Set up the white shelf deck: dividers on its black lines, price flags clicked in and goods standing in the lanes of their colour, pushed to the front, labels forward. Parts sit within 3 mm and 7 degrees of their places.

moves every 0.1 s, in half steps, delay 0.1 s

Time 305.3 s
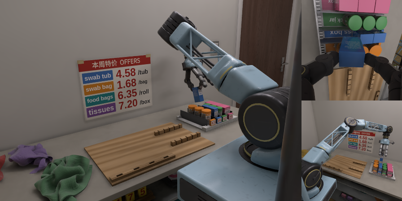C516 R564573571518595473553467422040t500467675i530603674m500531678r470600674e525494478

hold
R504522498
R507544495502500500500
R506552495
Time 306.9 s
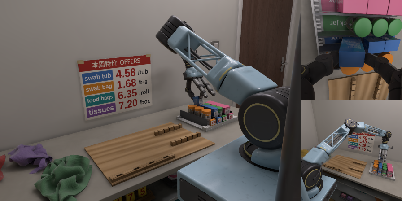C516 R565590570518595474553469421040t500467675i530603674m500531678r470600674e522500480

R502540496e493516505
R504520496e496506500
R502506498e498502500
hold
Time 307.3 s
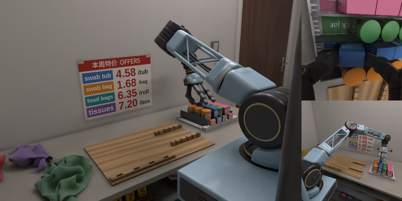C516 R565597570518595474553469421040t500467675i530602674m500531678r470600674e521502480

hold
R500502500t500506499i500504497m500490498
Rt500502499i500502499m500497499
Rt500499500i500501500m500501500
hold
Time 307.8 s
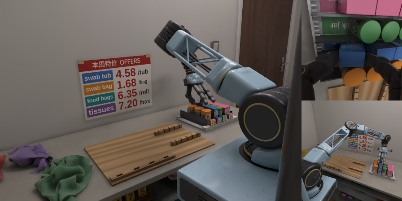C516 R565597570518595475553469421042t500466675i530602674m500532678r470600674e521502480

Rt500499500
Rt500498500m500501500
R502500498t500496500i500504498m500503500r500504497
R502496496t500492500i500510494m500508500r500511493
R505490491i500515490r500515491
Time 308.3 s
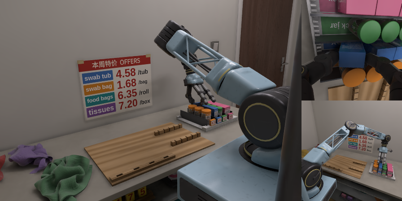C516 R565597569518595474553469421050t500463675i530606671m500536678r470603672e521502480

R507484489m500505500r500516489
R505478491r500514490
R503468494i500505495r500510492
R504460496i500505496
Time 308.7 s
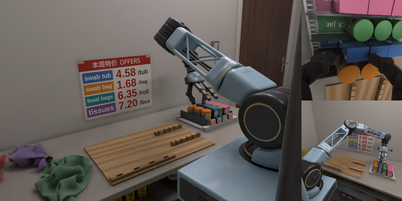C516 R567592568518595475553469421059t500458675i530617664m500540678r470621660e521498478

R508450497502500502500i500505496r500503497
R524434499507500505500
R546422495511500509500i500505496r500501499
R574436492518500514500i500504496r500504496e535432476
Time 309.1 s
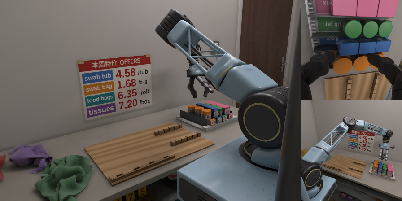C516 R572579567514597479554475420059t500458675i530621660m500540678r470621660e524488475

R589460490524500517500r500503497
R592482491524500515500i500503497r500504496
R580492493522500514500i500505496
R556506496515500510500r500503497
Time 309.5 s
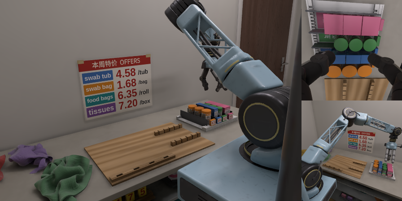C516 R589574566503600495556495417059t500458675i530622660m500540678r470621660e534476471

R534512496509500505500i500504496r500503497
R514510498504502502500i500501499
R502502500r500503497
R500500498500500500500
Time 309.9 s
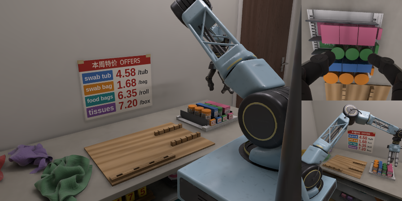C516 R594576565500600500556500417059t500458675i530625656m500540678r470620661e537474470

Rr500503497
Rr500503497
Rr500503497
R500498500r500503497
Rr500503497
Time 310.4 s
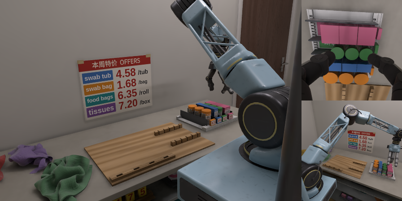C516 R594576565500600500556500417059t500458675i530625657m500540678r470616664e537474470

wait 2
Rr500506495
Rr500506495
hold
Rr500505496
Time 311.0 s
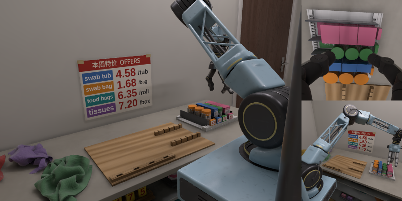C516 R594576565500600500556500417059t500458675i530625657m500540678r470618663e537474470

Rr500505496
Rr500505496
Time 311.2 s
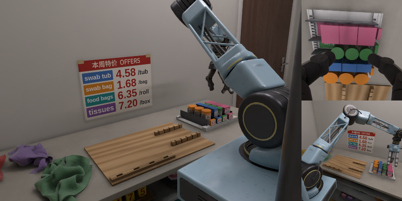C516 R594576565500600500556500417059t500458675i530625657m500540678r470620661e537474470

Rr500504496
Rr500503497
done
